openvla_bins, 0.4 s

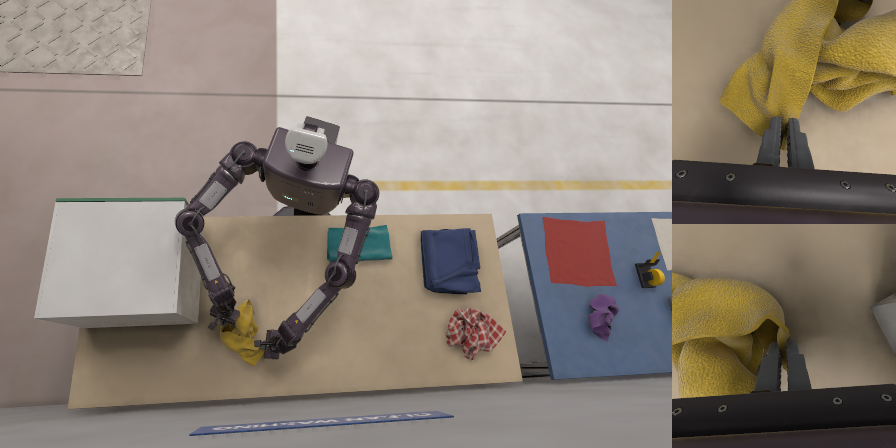R -468 416 1734, -22 59 78, -92 -38 3, 6. L -306 508 1721, -56 28 78, 6 -93 37, 7. Base. Camera 2686, 10 -33 -94

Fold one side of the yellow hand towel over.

144 100 86 134 110 79 15 152 99 87 134 131 134 4 128 128 128
